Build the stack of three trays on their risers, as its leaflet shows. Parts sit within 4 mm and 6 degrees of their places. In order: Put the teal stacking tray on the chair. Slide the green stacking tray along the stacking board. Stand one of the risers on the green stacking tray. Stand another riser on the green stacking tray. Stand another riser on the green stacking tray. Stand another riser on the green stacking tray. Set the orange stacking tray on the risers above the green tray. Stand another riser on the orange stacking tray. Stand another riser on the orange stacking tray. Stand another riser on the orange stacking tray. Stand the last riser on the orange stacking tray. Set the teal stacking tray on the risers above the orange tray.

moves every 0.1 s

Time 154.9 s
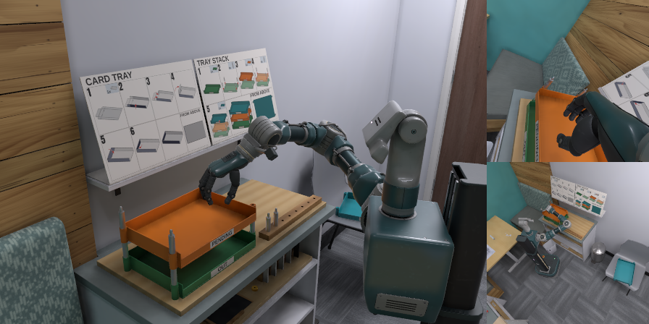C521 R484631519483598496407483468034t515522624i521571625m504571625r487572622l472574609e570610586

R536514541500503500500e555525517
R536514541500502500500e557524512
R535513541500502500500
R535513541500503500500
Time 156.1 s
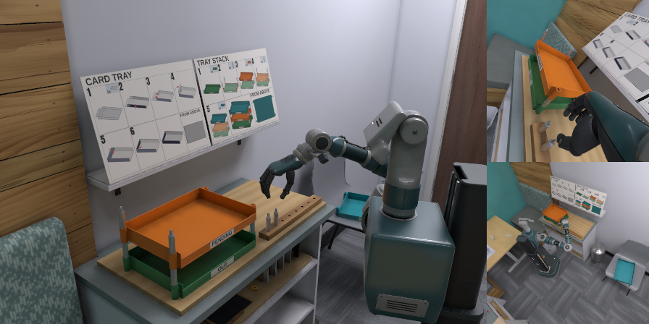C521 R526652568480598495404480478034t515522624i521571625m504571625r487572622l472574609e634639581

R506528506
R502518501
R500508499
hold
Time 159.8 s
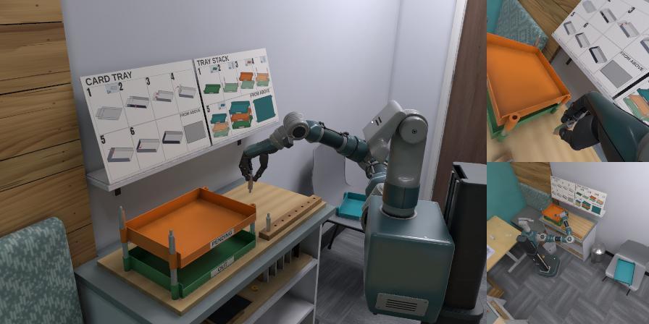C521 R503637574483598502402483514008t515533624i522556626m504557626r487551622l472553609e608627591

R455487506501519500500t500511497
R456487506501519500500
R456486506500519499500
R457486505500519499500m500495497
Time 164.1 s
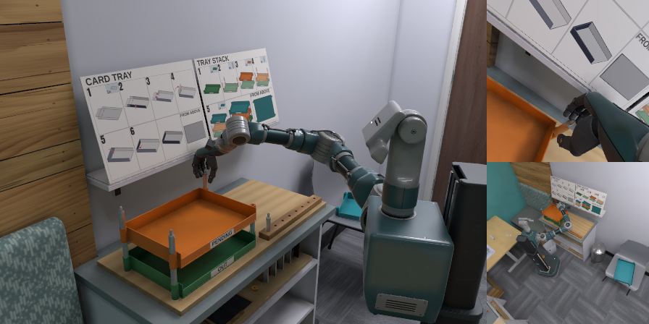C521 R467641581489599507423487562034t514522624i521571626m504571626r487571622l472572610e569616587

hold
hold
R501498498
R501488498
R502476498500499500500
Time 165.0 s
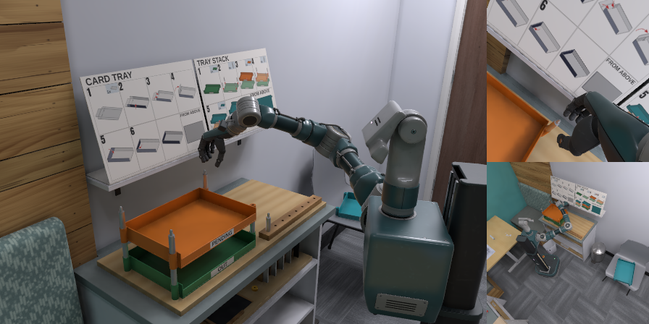C521 R475626578487599506415486551034t515522624i521571626m504571626r487572622l472574610e573612587

R539507486501482501500
R540516485500482501500
R539520485500482501500
R539520485500481502500
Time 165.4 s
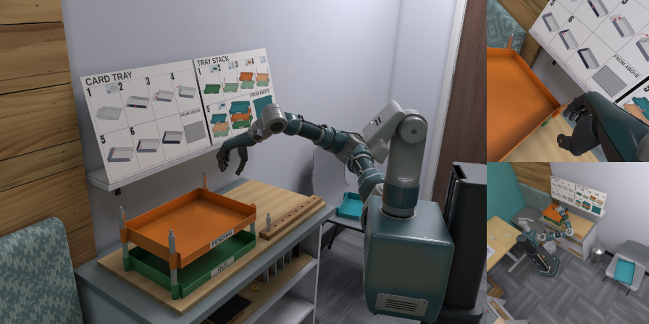C521 R491632572484599503405484528034t515522624i521571626m504571626r487572622l472574610e591620591

R539520485500481502500
R540520486501482501500
R539520486501482501500
R539521485500482501500
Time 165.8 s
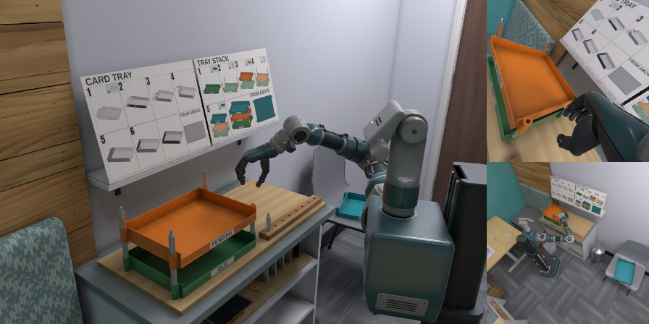C521 R507641566481598500402481501034t515522624i521571626m504571626r487572622l472574610e610628590

R538525486500482501500
R535529488500483501500e543518485
R525532491500488501500e534515486
R515533493500493500500e525510489
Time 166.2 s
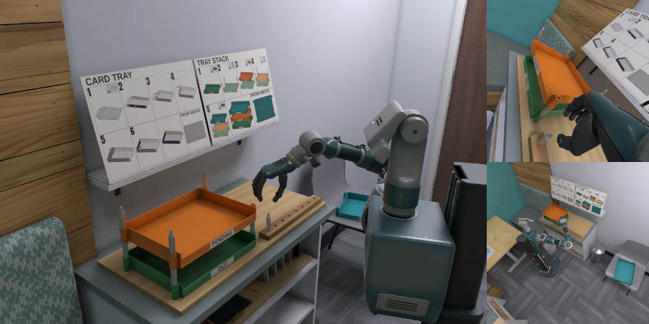C521 R519653562480598496404480481034t515522624i521571626m504571626r487572622l472574610e627635585

R507529496500496500500e516504492
R503522498e510504495
R501511499
R501503499
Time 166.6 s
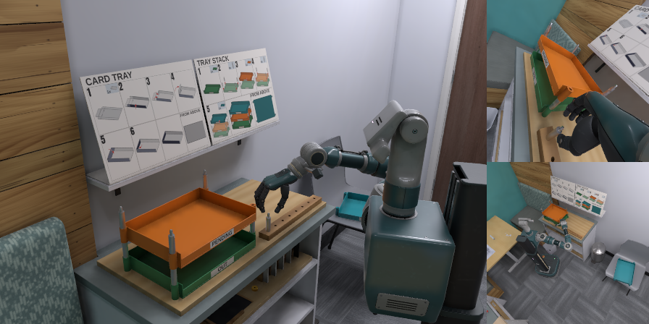C521 R521661561480598495404480479034t515522624i521571626m504571626r487572622l472574610e632636583

hold
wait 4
R499500499
hold
hold
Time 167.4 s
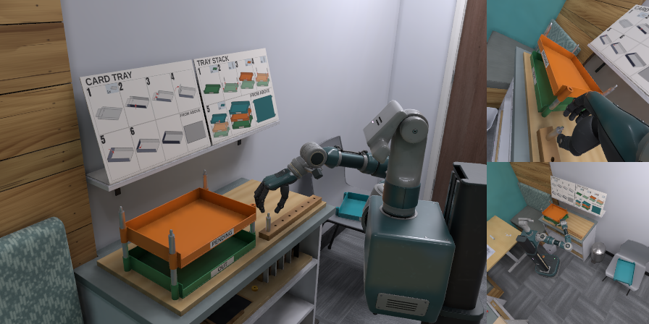C521 R520661561480598495404480479034t515522624i521571626m504571626r487572622l472574610e632636583

hold
R501506499t500504500i500496500m500496500r500496500l500498500
R501514498t500506500i500494500m500494500r500494500l500496500
R501519498i500494500m500494500l500496500
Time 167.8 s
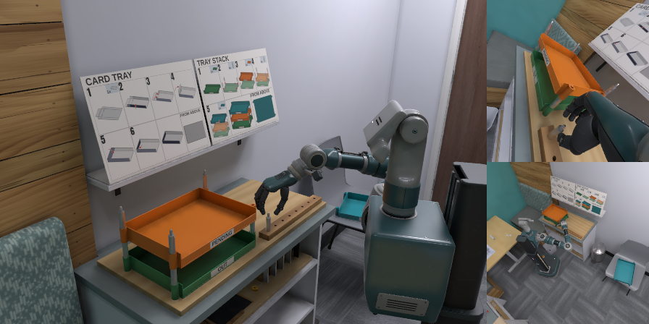C521 R521663561480598495404480479028t515525624i521568626m504568626r487569622l472572610e633636582

R500519499t500505500i500494500m500494500r500494500l500495500
R500516499t500504500i500494500m500494500r500494500l500495500
R501511499t500504500i500494500m500494500r500494500l500495500
R501505499t500504500i500493500m500494500r500494500l500494500
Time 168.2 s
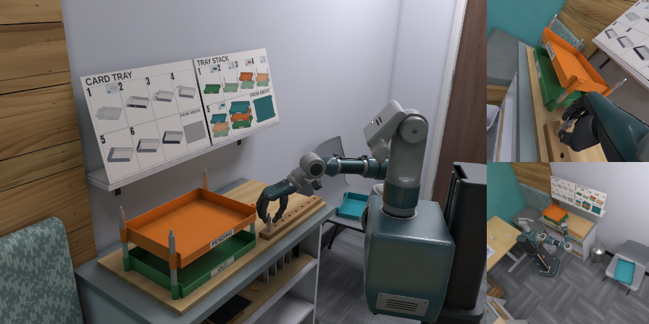C521 R521670561480598495404480479015t515530624i521561626m504561626r487561622l472566610e634636582

Rt500505500m500495499r500495500l500494500
R500500499t500505500l500494500
Rt500503499i499497499r501494500l500492500
R500499499t501507498i499495498r500494500l500493500
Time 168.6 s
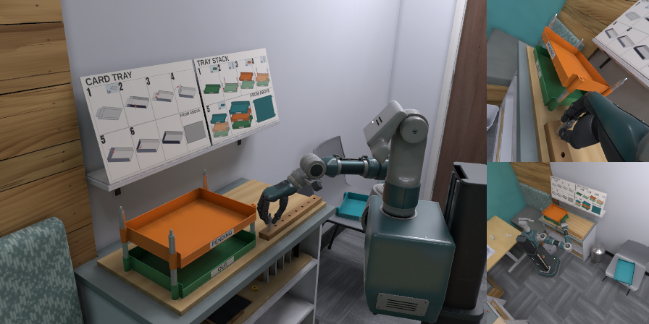C521 R521671561480598495404480479010t515533625i521557626m504558626r487556622l472558610e634636582

R500495499t501511496i499493497m500496498
R500490499
R500481498t501507498i500496499m500497499
R500472498
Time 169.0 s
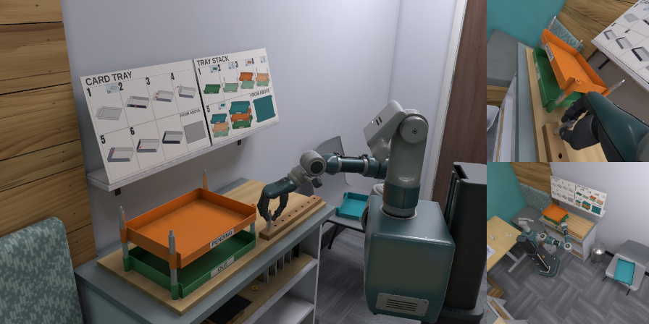C521 R521667561480598495404480479008t515534624i521556625m504558625r487551622l472554610e633635582

R499459498
R498450498500499499500e483498508
R495446494500498499500e473495511
R490446489501496499500e466488515
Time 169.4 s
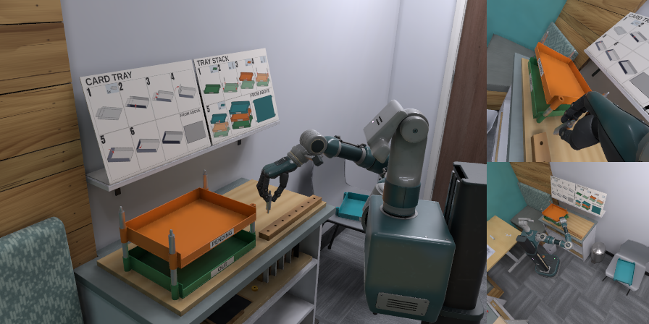C521 R520648560481598495404480478008t515534624i521556626m504558626r487551622l472554610e626634585

R484451484501494498500
R479458480501492498500
R477472479501492498500
R479487480501492498500t500508498i499495498
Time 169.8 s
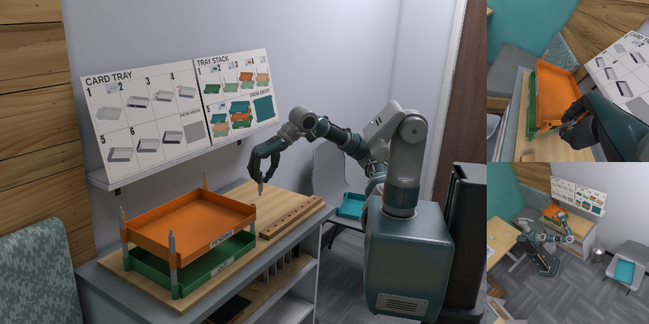C521 R512631553484599495407483468008t515534624i521556626m504558626r487551622l472554610e608626590

R487503487500495499500t500507498i499496498
R495512494500498500500
R501511498
hold
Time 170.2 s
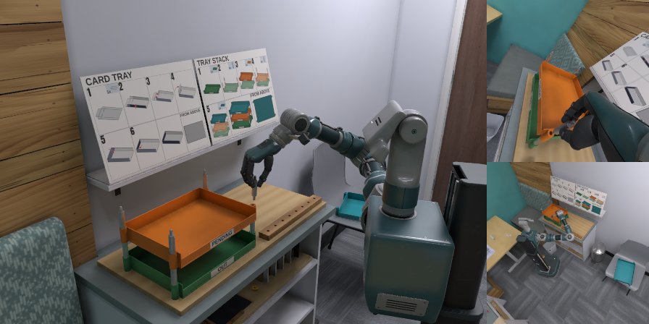C521 R508633550486599495408485464008t515534624i521556625m504558626r487551622l472554610e605625591

hold
hold
R498503497501500499500
R496506496503500499500
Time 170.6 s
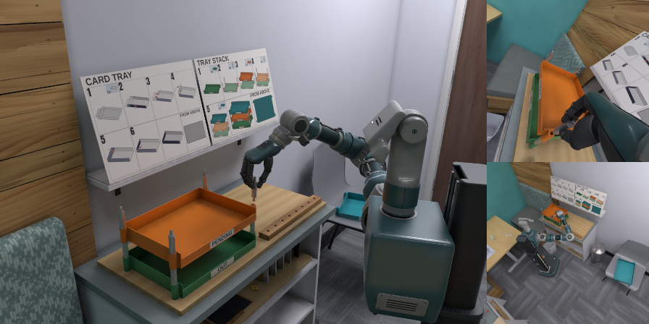C521 R508634550486599495408486464008t515534624i521556625m504558626r487551622l472554610e604625591

R496508496503500499500
R499509497
R501509499
R501509499
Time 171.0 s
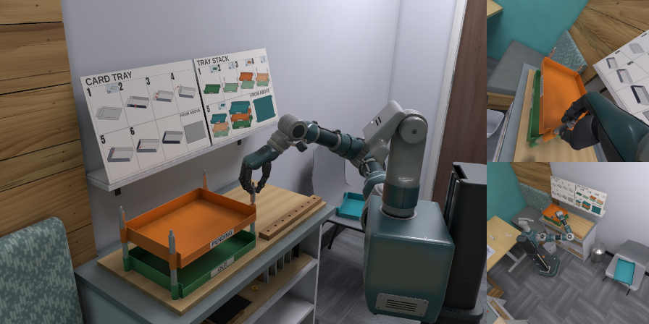C521 R507638550487599497408487463008t515534624i521556625m504558626r487551622l472554610e604625591

R500508499
R500508498
R501505498
hold
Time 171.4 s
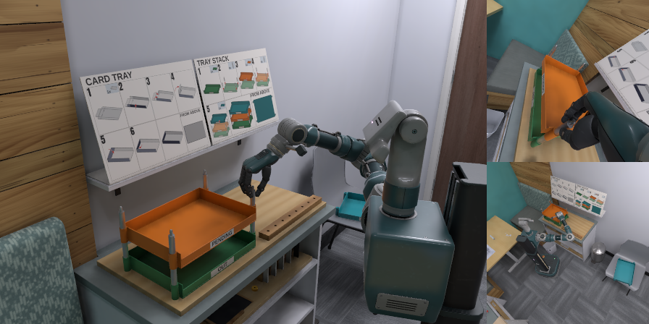C521 R507641549487599497408487463008t515534624i521556625m504558626r487551622l472554610e605626591

R501500499
Rt499508498
Rt500506498i500497499
Rt500502500i500499500m500499500
Rt500499500i500501500m500501500r500501500l500501500
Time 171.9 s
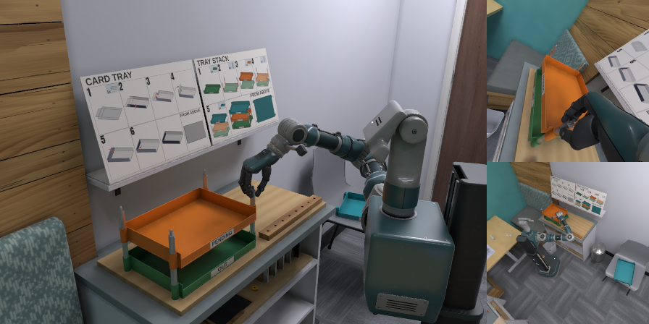C521 R507641549487599497408487463008t514534624i521557625m504558626r487551622l472554610e605626591

Rt500498500i500501500r500502500l500502500
Rt500498500i500502500m500502500r500503500l500503500
Rt500497500i500503500m500503500r500503500l500503500
Rt500495500i500507500m500507500r500507500l500506500
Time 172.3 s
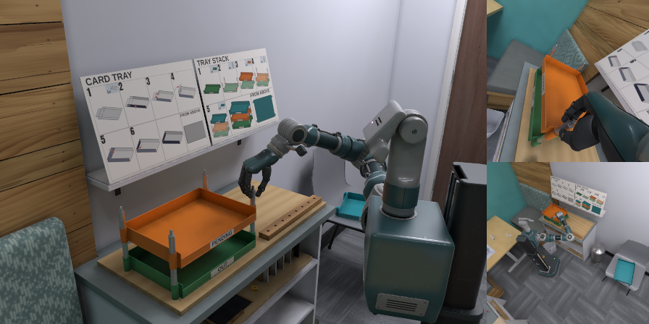C521 R507641549487599497408487463013t514531624i521559626m504560626r487554622l473556610e605626591

Rt501493500i500509500m500509500r501511500l500512500
Rt501496500m500507499r501509499l501509500
Rm500503499r500509500l500508500
Rr500506500l500505500
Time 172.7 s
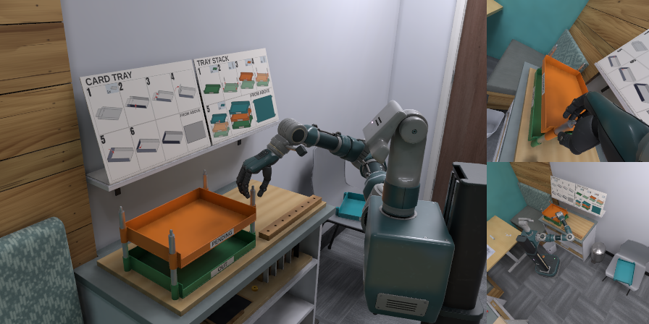C521 R507641549487599497408487463027t515526624i521568626m504568625r488564621l473567610e605626591

hold
R500498499
R500487499
R500475499500499500500
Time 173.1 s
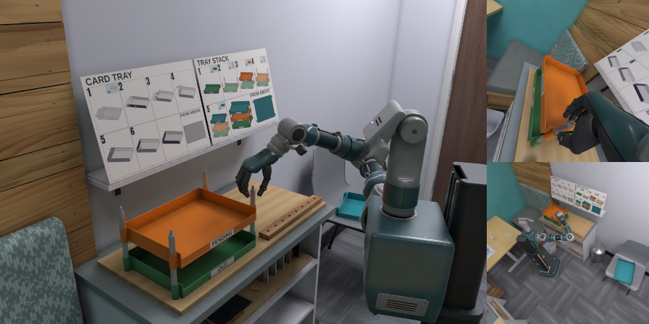C521 R507639550487599497408487463028t515526624i521568626m504568625r488569622l473571610e604626591

R497467501498496502500
R493468505496492504500
R489478509494489505500
R486490510493487506500
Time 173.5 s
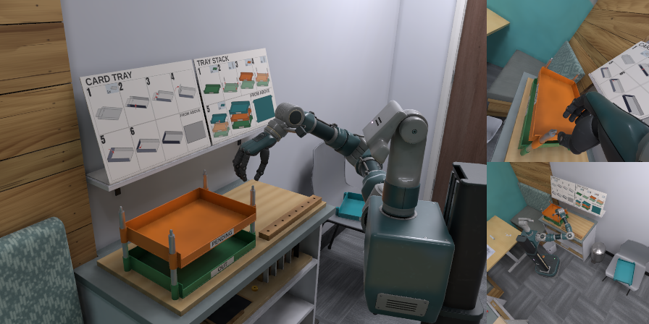C521 R504627552483598491413481455027t515526624i521568626m504568625r488569622l473571610e600624591

R483497512493485508500e497501500
R483498513493484508500e495499500
R483498513492484508500
R483499512492485508500
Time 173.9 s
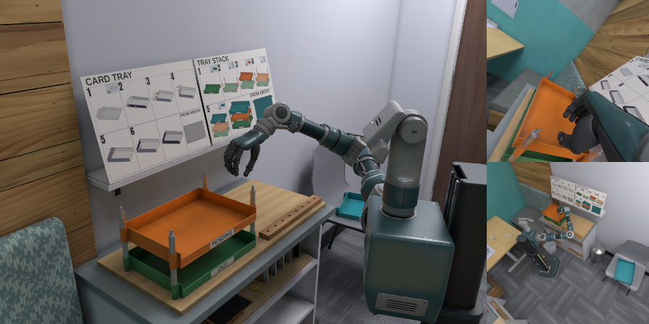C521 R496626557477594475428466440027t515526624i521568626m504568625r488569622l473571610e597623592

R484499510493486507500
R487498508494488507500
R490499506496491505500
R494500505497494503500
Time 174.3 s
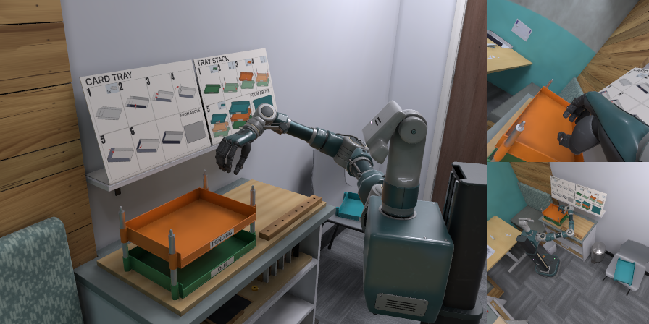C521 R490626561473589462442454432027t515526624i521568626m504568625r488569622l473571610e590624592

R497499501498496502500
hold
hold
R501499499
hold
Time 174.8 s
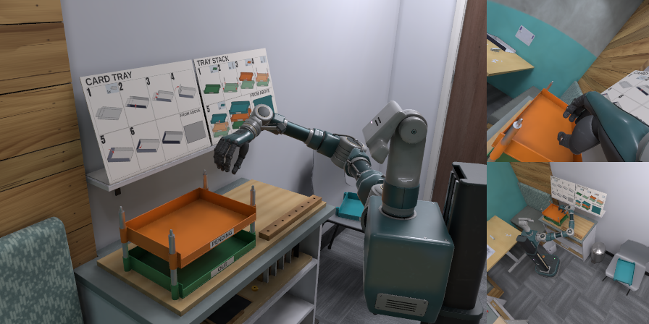C521 R489626561473588460446452431027t515526624i521568626m504568625r488569622l473571610e588624591

B499496496
B496489490
B492481483
B489473476
